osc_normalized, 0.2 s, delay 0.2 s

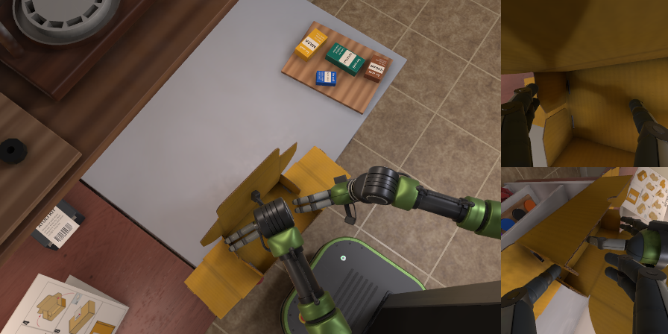R 375 -72 824, 62 60 -49, 14 54 83, 63, tips 0 -43 145, 12 37 147, -12 37 147. L 447 72 801, 29 37 -88, -30 -84 -45, 126, tips 0 76 144, 12 -74 146, -12 -74 146. Base. Camera 330 244 1994, 18 -26 -95, -81 -59 0

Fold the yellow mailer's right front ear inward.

[-0.041, 0.054, -0.021, 0.025, -0.001, 0.103, 0.02, 0.000, 0.016, 0.000, 0.000, 0.000, 0.000, 0.000, 0.000, 0.000, 0.000, 0.000, 0.000, 0.000, 0.000, 0.000, -1.00, 0.000, 0.000, 0.000, 0.000, 0.000, 0.000, 0.000, 0.000, 0.000, 0.000, 0.000, 0.000]
